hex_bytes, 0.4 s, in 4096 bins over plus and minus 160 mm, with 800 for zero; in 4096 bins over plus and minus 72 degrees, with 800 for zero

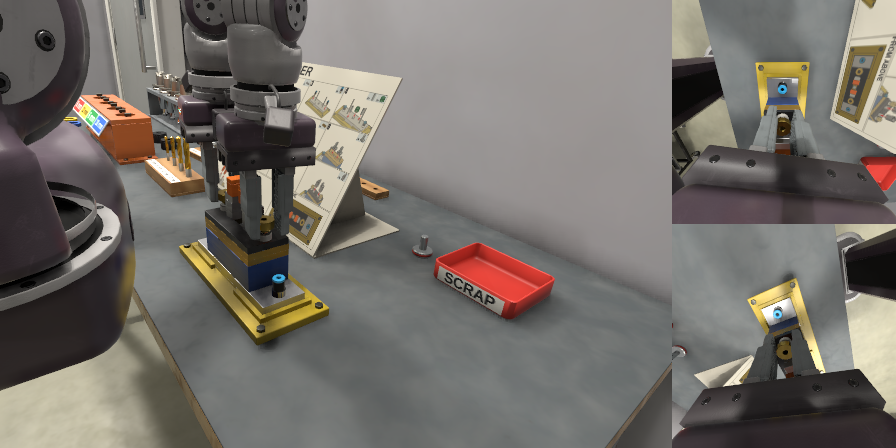R -68 203 432, 0 100 1, -90 0 -44, 23. L -142 203 534, 0 100 0, 89 0 45, 22. Base. Camera 317, 3 42 91, 100 -6 0

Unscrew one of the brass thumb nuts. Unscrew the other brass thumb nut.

7D079180B7F37FD28BFFF7D07897FD80680428BFFF800800800
